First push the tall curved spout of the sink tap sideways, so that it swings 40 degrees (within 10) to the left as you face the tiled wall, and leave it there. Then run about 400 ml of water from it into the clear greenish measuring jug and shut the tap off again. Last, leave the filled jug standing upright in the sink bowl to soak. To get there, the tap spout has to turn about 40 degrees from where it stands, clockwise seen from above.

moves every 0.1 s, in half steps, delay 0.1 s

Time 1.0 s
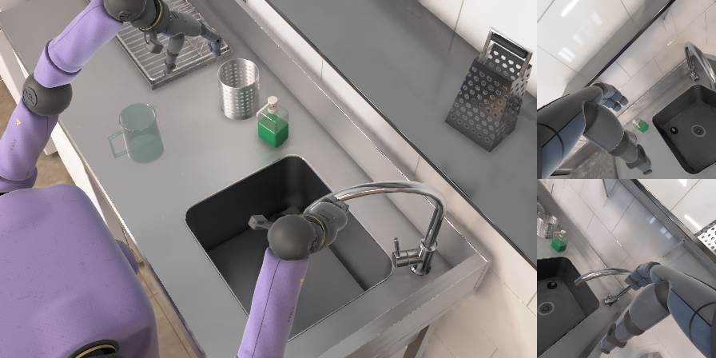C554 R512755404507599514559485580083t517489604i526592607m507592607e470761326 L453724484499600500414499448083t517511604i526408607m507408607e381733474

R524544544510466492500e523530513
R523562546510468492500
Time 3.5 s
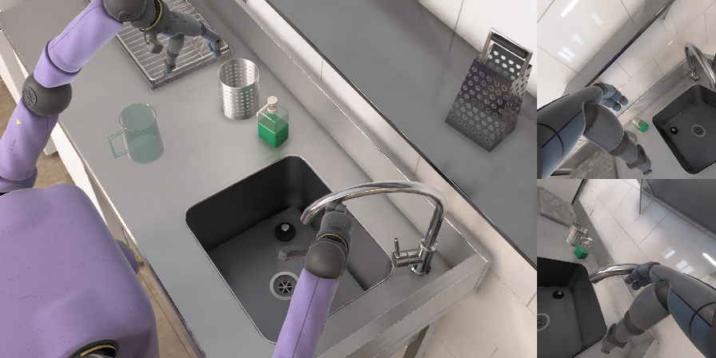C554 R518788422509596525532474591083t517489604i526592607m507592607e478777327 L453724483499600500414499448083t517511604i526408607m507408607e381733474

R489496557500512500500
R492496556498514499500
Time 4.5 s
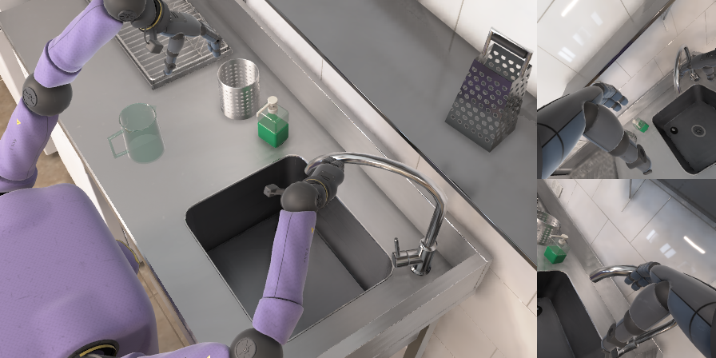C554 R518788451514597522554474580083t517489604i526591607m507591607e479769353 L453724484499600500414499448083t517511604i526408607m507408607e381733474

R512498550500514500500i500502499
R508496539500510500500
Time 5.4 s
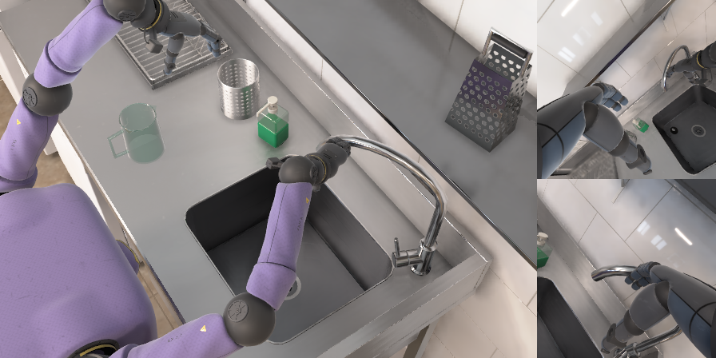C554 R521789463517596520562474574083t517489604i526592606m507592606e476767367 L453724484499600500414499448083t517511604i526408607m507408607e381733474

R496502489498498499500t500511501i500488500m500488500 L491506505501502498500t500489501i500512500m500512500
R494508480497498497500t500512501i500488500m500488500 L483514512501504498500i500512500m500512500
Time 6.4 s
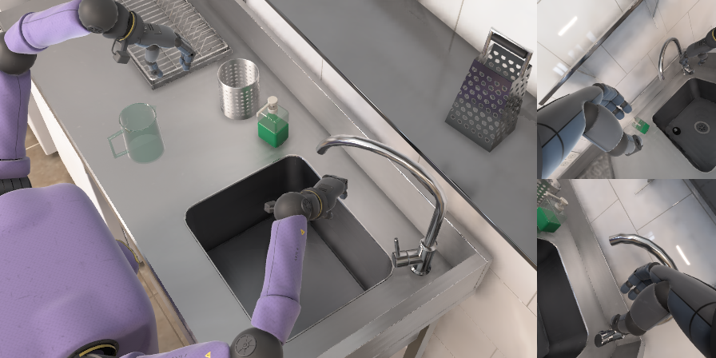C554 R524802448538592508547473584037t517514606i526566607m507566607e479769351 L439744499507600501407507464034t517482605i526432606m507432606e355740510

R529540494480486471500t500507499i500494498m500496499 L442574554502518492500i500497500m500497500
R529542494480486471500t500499500i500501500m500501500e504512511 L442574554502520492500
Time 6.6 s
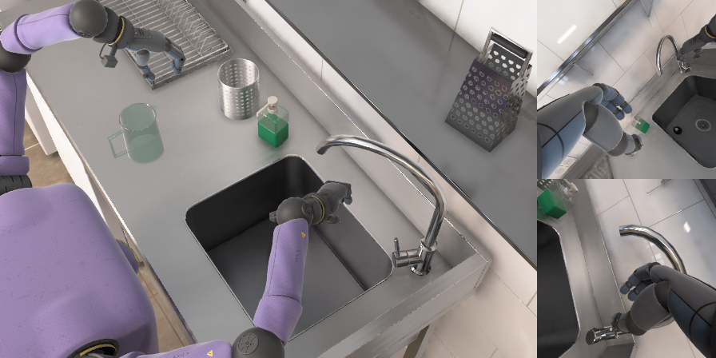C554 R528807447548588503540475588033t517516605i526565606m507565606e479771352 L433753505511599501405511470041t517487606i526431607m507431607e348749520

R529542494480488471500i500501500m500501500 L442574553500520491500
R531540495480488471500 L444574553500518491500
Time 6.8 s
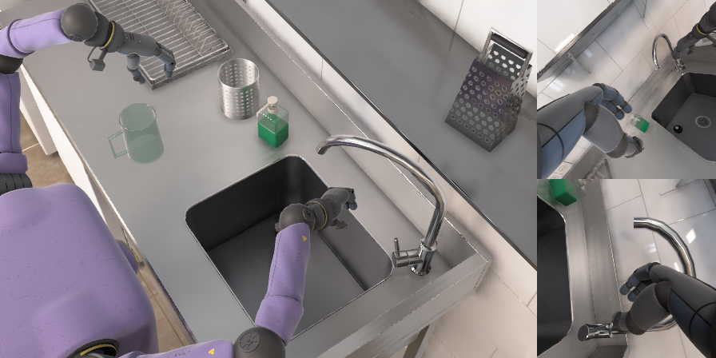C554 R532812447559581499532478592032t517517605i526564606m507564606e480773353 L425763512516599500403515479044t517490606i526430606m507430606e335763530

R532542493480486471500 L444574553502518492500
R535548492480486471500 L444574553502518492500
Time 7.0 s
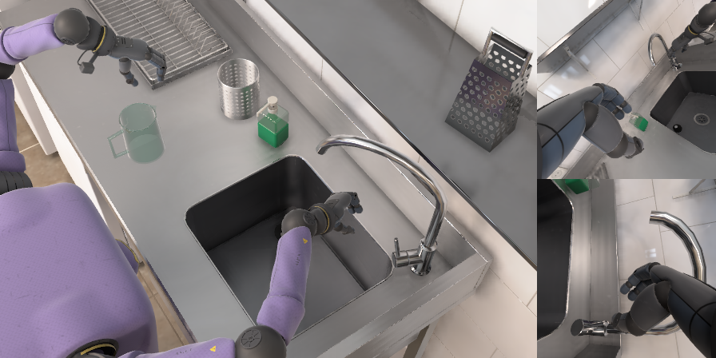C554 R535816446566575497526481595034t517516605i526565606m507565606e481774354 L421770517518598499403518484044t517490606i526430606m507430606e331767532

R539552492482488472500 L444572553502518492500
R544556492484490477500 L444574553502518490500
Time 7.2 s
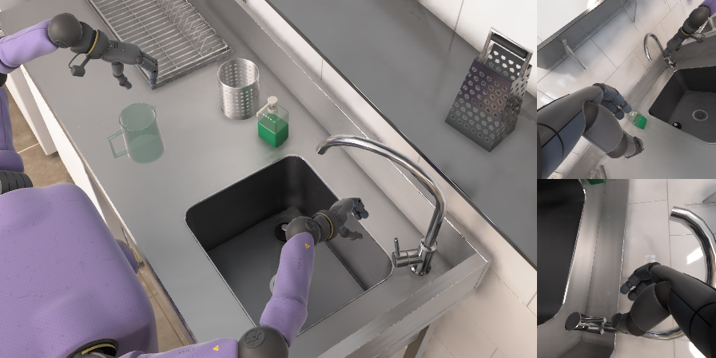C554 R541823446575565495518487597034t517515605i526565606m507565606e482779355 L413780524522597498403522492044t517490606i526430606m507430606e319782534

R545556492487492481500 L444574553502518490500
R536544495492494488500 L444574553502518492500
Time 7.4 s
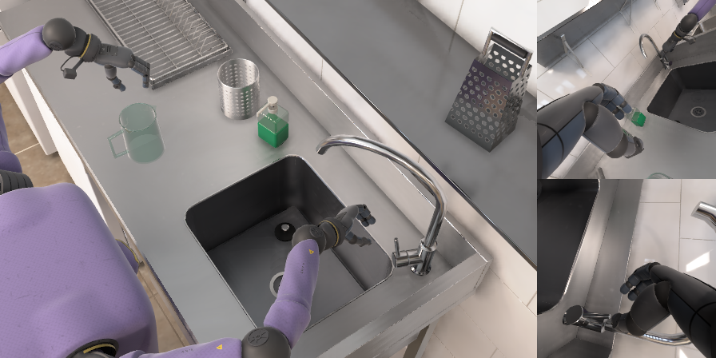C554 R545827445579561494515490598034t517515605i526565606m507565606e483781356 L409786529525597498403525497044t517490606i526430606m507430606e314787533

R522526495496496494500 L444572553502518492500
R511510496 L445574552502518492500
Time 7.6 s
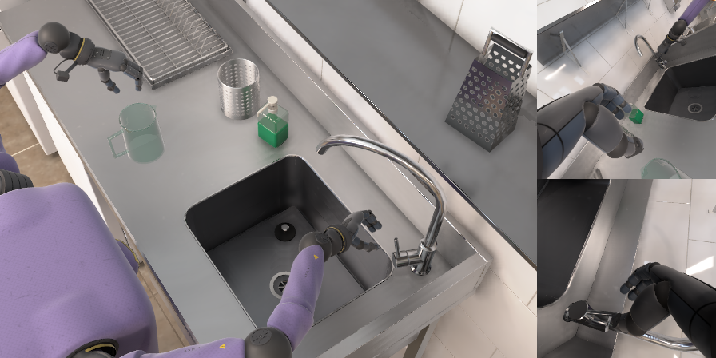C554 R549832445581558494513492599034t517515605i526565606m507565606e483785358 L403794535528596496404528504044t517490606i526430606m507430606e307794531

Re498498508 L446578550502516492500e460544473
L452582546503514493500e467542476
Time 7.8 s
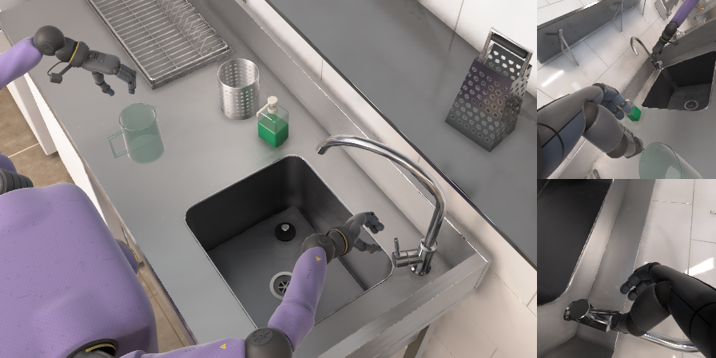C554 R550833445582557494512492599034t517515605i526565606m507565606e483787358 L397803541531595494406531510044t517490606i526430606m507430606e301800528

L459586541503512495500e474534479
L468582531
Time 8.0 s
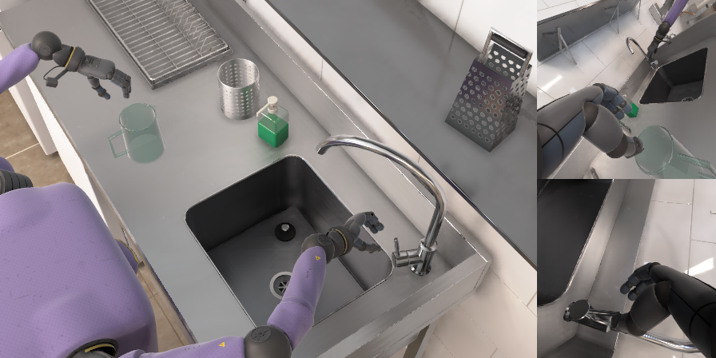C554 R549833445582557494512492599034t517515605i526565606m507565606e483786359 L392812546533594494407534515044t517490606i526430606m507430606e296805525

L477574520
L486554511503502499500
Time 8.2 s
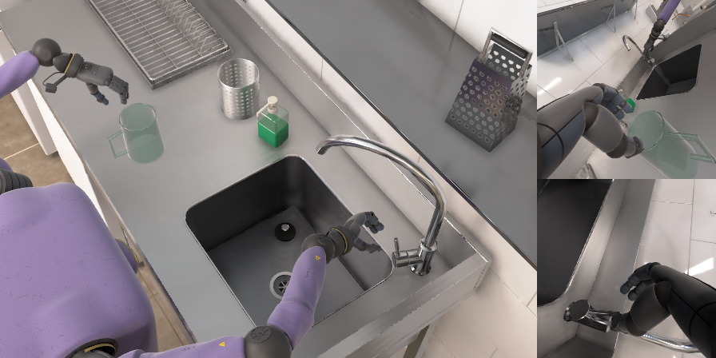C554 R550833445582557494512492599034t517515605i526565606m507565606e483786359 L389822549534594493408534517044t517490606i526430606m507430606e294808523

L491532505
L495514502
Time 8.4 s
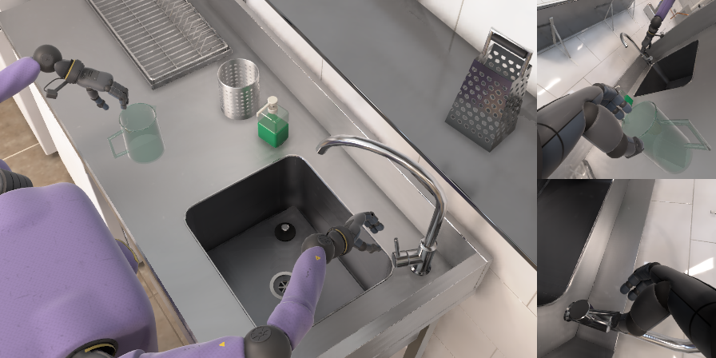C554 R550833445582557494512492599034t517515605i526565606m507565606e483786359 L388828551534594493408535518044t517490606i526430606m507430606e292809521

hold
hold
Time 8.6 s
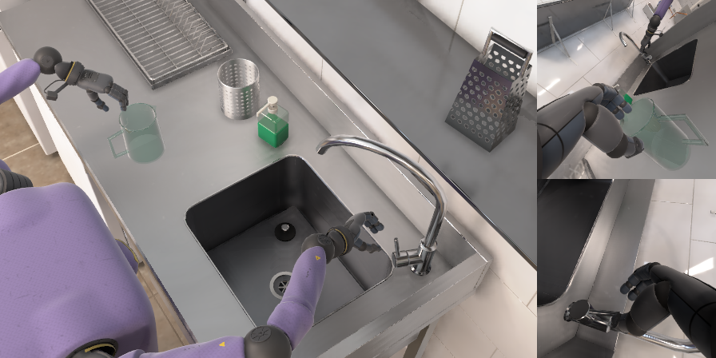C554 R550833445582557494512492599034t517515605i526565606m507565606e483786359 L388829551534594493408535518044t517490606i526430606m507430606e292809521

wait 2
L500496496
R501498494 L499492493
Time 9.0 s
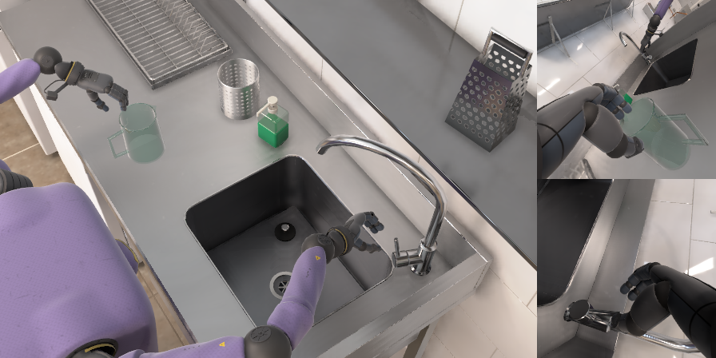C554 R550833445582557494512492599034t517515605i526565606m507565606e483786359 L388829551534594493408535518044t517490606i526430606m507430606e292809521

hold
hold
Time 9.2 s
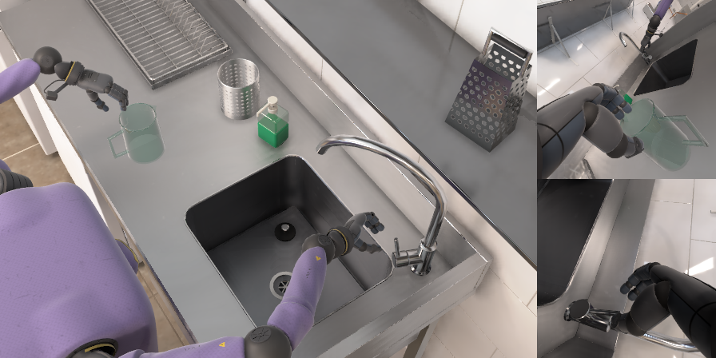C554 R550833445582557494513492599034t517515605i526565606m507565606e483786359 L388828550534594493408535518044t517490606i526430606m507430606e292809521

hold
L502504496t500494500i500505500m500505500
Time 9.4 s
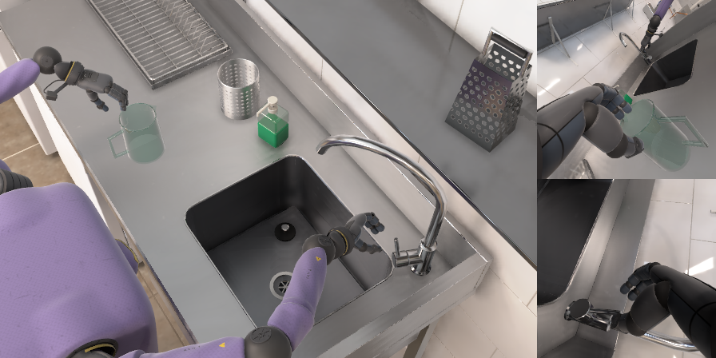C554 R550833444582557494513492599034t517515605i526565606m507565606e483786358 L388828550534594493408535518044t517490606i526430606m507430606e292809521

L507512494
L510526492
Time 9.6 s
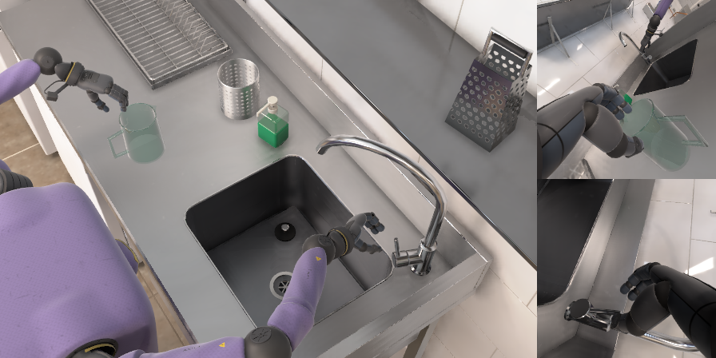C554 R550833445582557494513492599034t517515605i526565606m507565606e483786358 L388830550534594493408535518038t517486606i526433606m507433606e292809521

L510538492t500496500i500505500m500505500
L507544494t500496500i500505500m500505500
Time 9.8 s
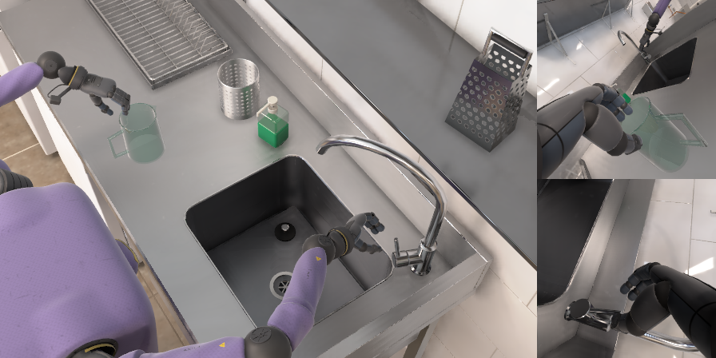C554 R550833445582557494513492599034t517515605i526565606m507565606e483786359 L390834549534594493408534518034t517484606i526435606m507435606e292809521

L502542496
L499530497t500496500i500504500m500504500e504506502
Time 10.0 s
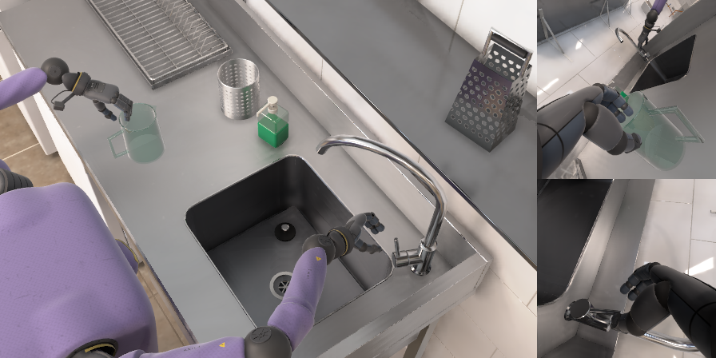C554 R550833445582557494512492599034t517515605i526565606m507565606e483786359 L390839549534594493408534518028t517482606i526439606m507439606e292809521

L499518497t500496500i500504500m500504500e502506501
L499508497t500496500i500504500m500504500
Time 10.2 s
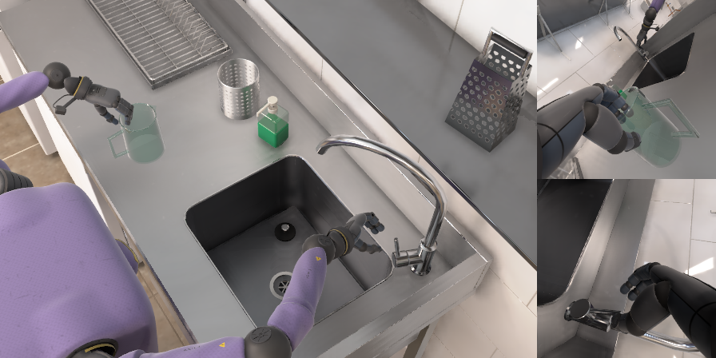C554 R550833445582557494512492599034t517515605i526565606m507565606e483786359 L390841549534594493408535518025t517481606i526440606m507440606e292810521

Lt500496500i500504500m500504500
Lt500496500i500504500m500504500
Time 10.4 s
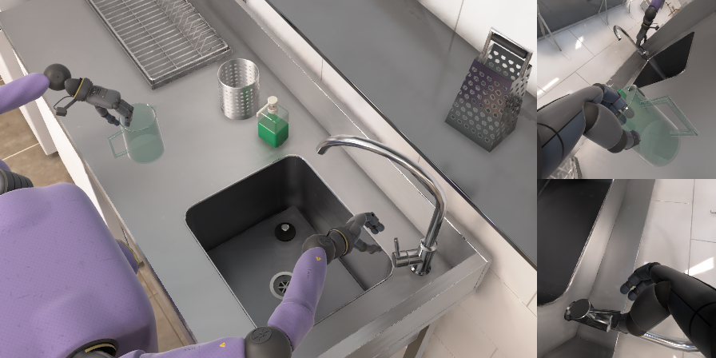C554 R550833445582557494512492599034t517515605i526565606m507565606e483786359 L390842549534594493408535518021t517478606i526443606m507443606e292810521

L499496497t500496500i500504500m500504500
Lt500495500i500504500m500504500
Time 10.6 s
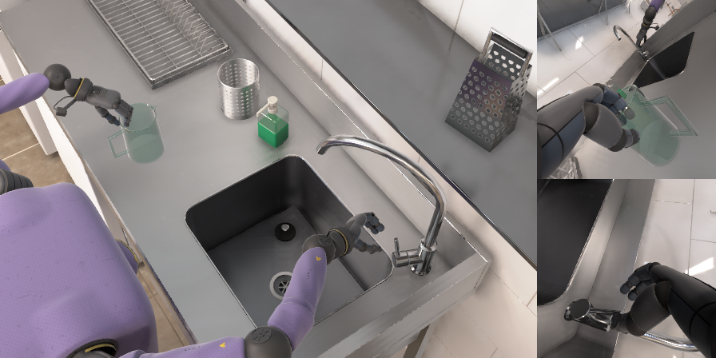C554 R550833445582557494512492599034t517515605i526565606m507565606e483786358 L390842549534594493408535518015t517476606i526445606m507445606e292810521

Lt499495500i500504500m500504500
Lt499495500i500504500m500504500
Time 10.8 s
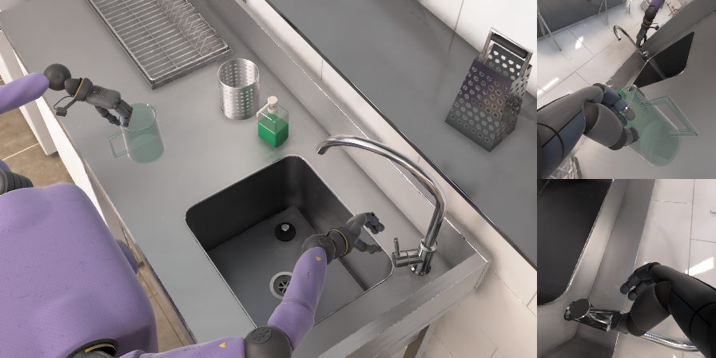C554 R550833445582557494513492599034t517515605i526565606m507565606e483786358 L390842549534594493408535518010t517473606i526448606m507448606e292810521

Lt500495500i500504500m500504500
Lt500495500i500504500m500504500
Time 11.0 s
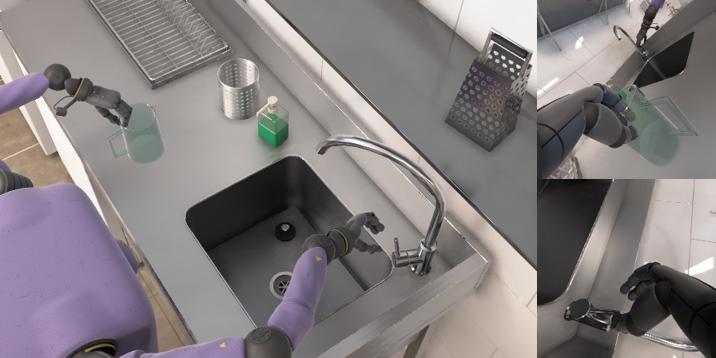C554 R550833445582557494513492599034t517515605i526565606m507565606e483786358 L390842549534594493408535518006t517471606i526450606m507450606e292810521

Lt500494499i500504500m500504500
L499494497t500498499i500501500m500500499
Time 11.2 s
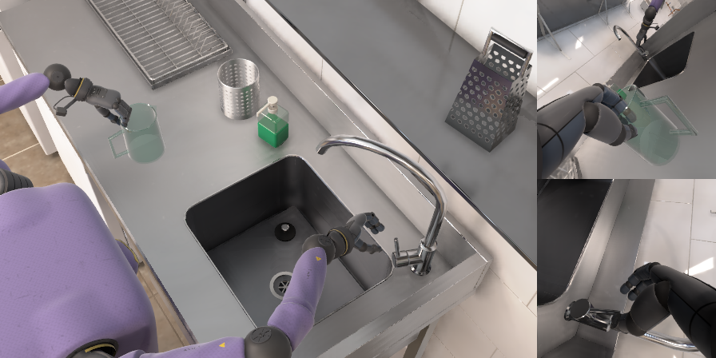C554 R550833445582557494513492599034t517515605i526565606m507565606e483786358 L390842549534594493408535518003t517469606i526451607m507451607e292810521

L503486495t501491496i500505497m500503498
L506472492t502483493i500510494m500505497
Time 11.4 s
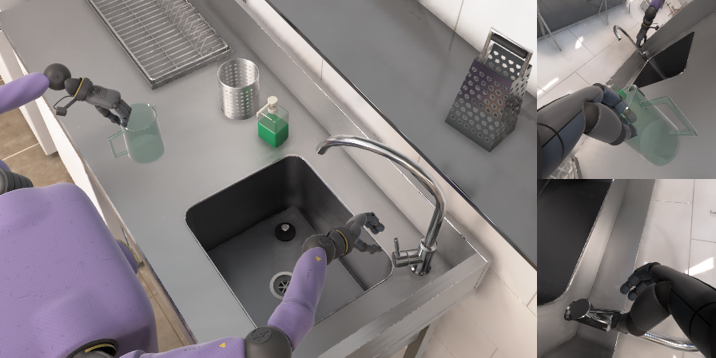C554 R550833445582557494513492599034t517515605i526565606m507565606e483786358 L390841549534594493408535518002t517469606i526451606m507451606e292810521

L517452483500498500500t503477490i500514492m500508496
L533440471t502479491
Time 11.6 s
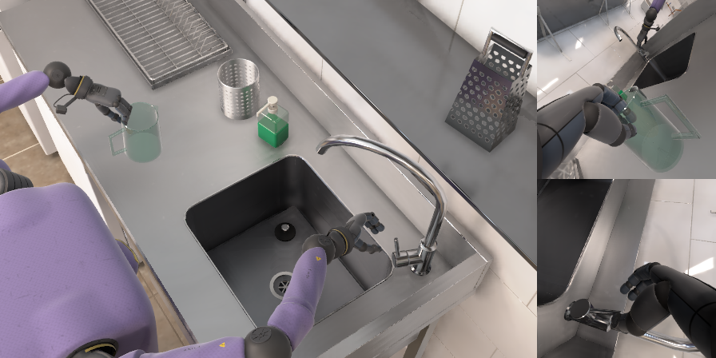C554 R550833445582557494513492599034t517515605i526565606m507565606e483786358 L391839548534594493408534518000t517468605i526452606m507452606e292810521

L558450456500496500500
L579468444500492500500i500514493
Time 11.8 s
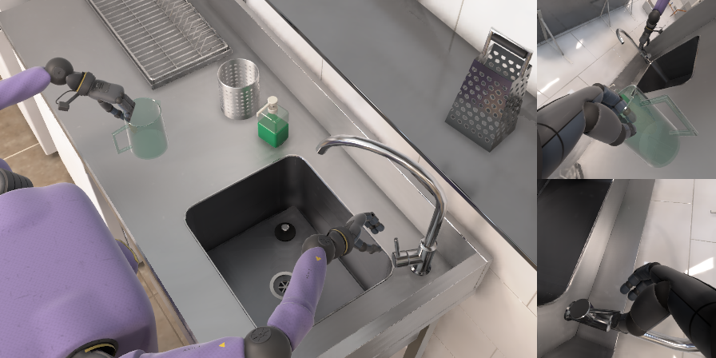C554 R550833445582557494513492599034t517515605i526565606m507565606e483786358 L396832545534594494408534517000t517467605i526452606m507452606e293808523

L588482439500490500500
L585492440499490497500
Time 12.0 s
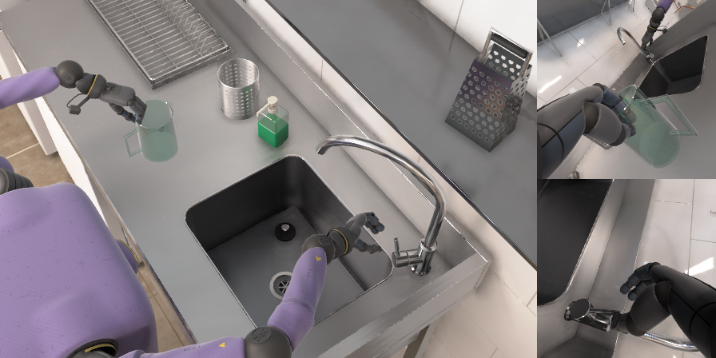C554 R550833445582557494513492599034t517515605i526565606m507565606e483786358 L405830539533594495407534514000t517467605i526452606m507452606e297805526

L577496443499492497500
L572496445500492500500
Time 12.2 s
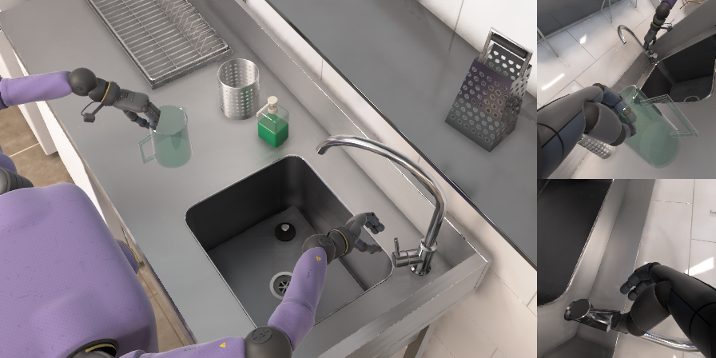C554 R550833445582557494512492599034t517515605i526565606m507565606e483786359 L414830533534594496407534510000t517467605i526452606m507452606e303801529

L573494448500492500500
Re500500504 L573496448499492497500e579458525
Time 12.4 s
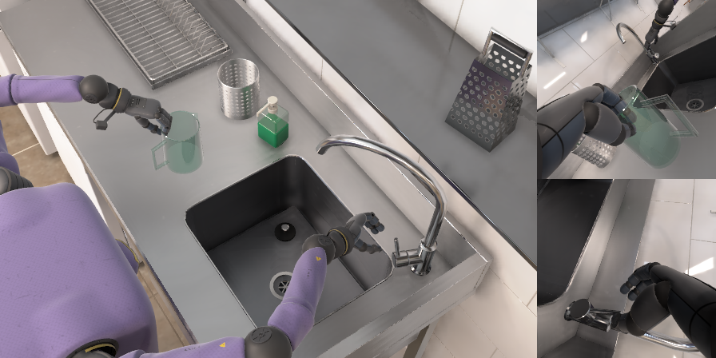C554 R550833445582557494513492599034t517515605i526565606m507565606e483786358 L422830527534594497406534508000t517467605i526452606m507452606e310797533

L573496448499490497500e582460523
L570494449500490500500e587464516
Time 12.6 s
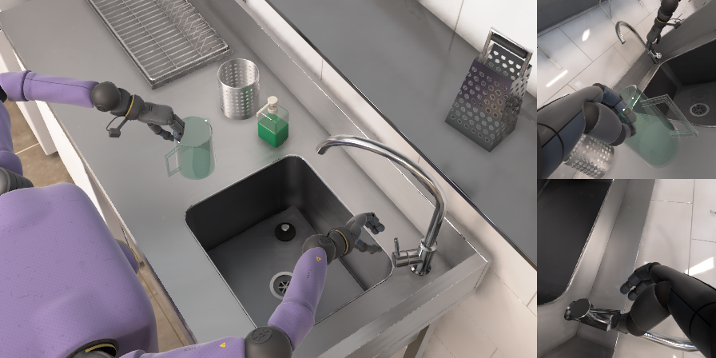C554 R550833444582557494513492599034t517515605i526565606m507565606e483786358 L431830522534594498406534505000t517467605i526452606m507452606e318793536

L570498449500492500500
L575496449500492500500
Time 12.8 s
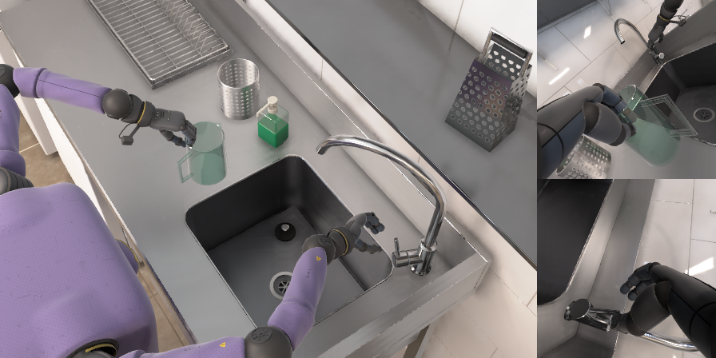C554 R550833445582557494512492599034t517515605i526565606m507565606e483785358 L441830515534594500406534501000t517467605i526452606m507452606e332788538

L577494448498490499500
L582494443499490497500
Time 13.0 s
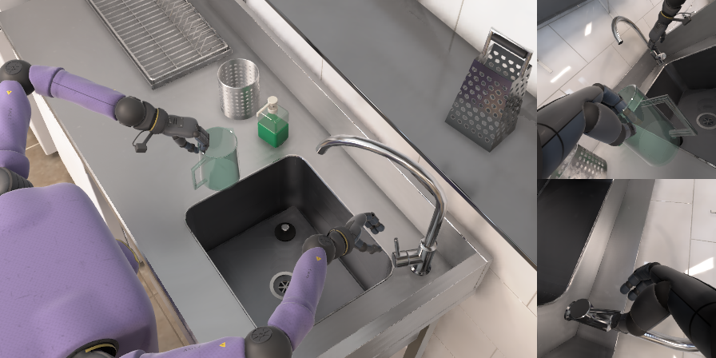C554 R550833445582557494513492599034t517515605i526565606m507565606e483785358 L447830511534594500406534499000t517467605i526452606m507452606e338787538

L586496438501490498500e613490484
L589498438500490500500e619488472
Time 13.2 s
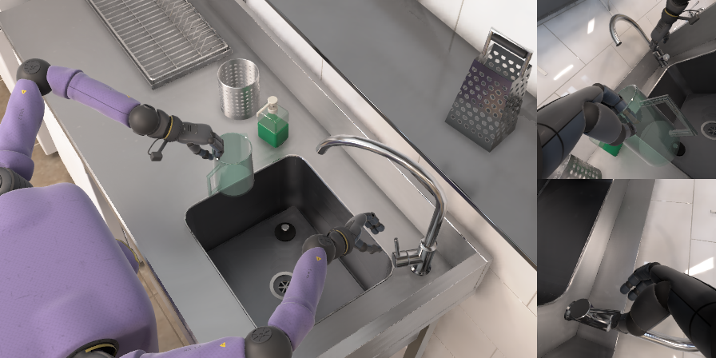C554 R550833445582557494512492599034t517515605i526565606m507565606e483786358 L459830503534594502406534495000t517467605i526452606m507452606e356785536

L590502438500490500500e616496464
L588510439501490498500e613506456
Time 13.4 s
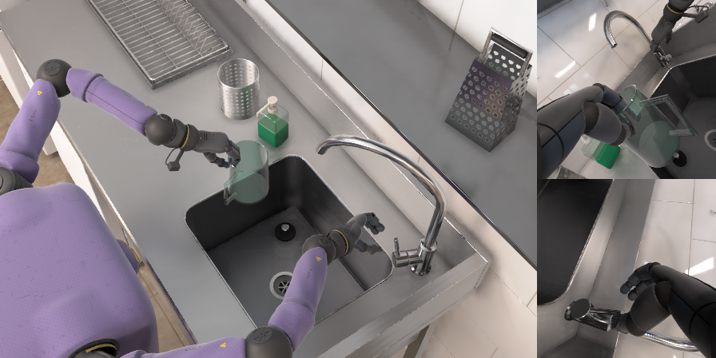C554 R550833444582557494513492599034t517515605i526565606m507565606e483786358 L467830498534594502406534492000t517467605i526452606m507452606e362785535

L585528445501490498500
L583544450500492500500
